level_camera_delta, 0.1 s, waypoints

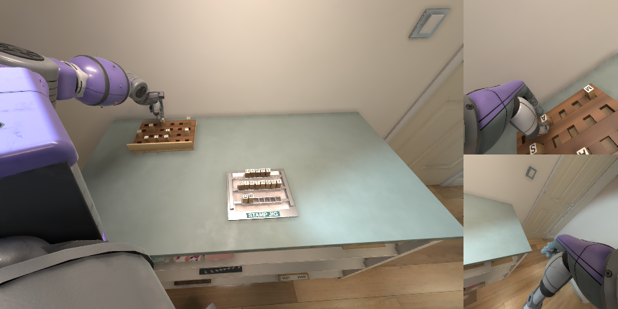R 434 208 -23, 0 100 0, 72 0 69, 96, tips 15 -12 123, 21 106 124, 4 106 125, -13 107 122. L -303 466 645, 0 100 0, 7 0 -100, 10, tips 15 -30 124, 15 -65 125, 6 -43 74, -10 -40 66. Base. Head 46 47. Camera 525, 0 74 68, 100 0 0

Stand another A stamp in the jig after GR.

R500500500500500500500 L501510501499501500494t500496500i500505500m500500500r500500500 B500500500 E500500
